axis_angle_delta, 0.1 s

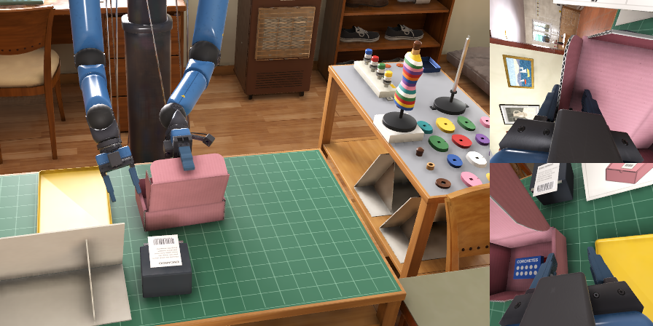R 619 -153 84, 64 22 -73, 13 -98 -18, 61. L 726 1 211, 98 3 -18, -18 0 -98, 45. Base. Camera 2059 -242 1190, -79 23 -57, 24 97 6

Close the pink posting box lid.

right position: -0.1 -0.2 -0.8; rotation: -0.83 0.55 0.10 1.4; gripper: 6.0
left position: -1.0 0.3 1.1; rotation: -0.03 0.99 0.13 7.6; gripper: 5.8
base: 0.0 0.0 0.0
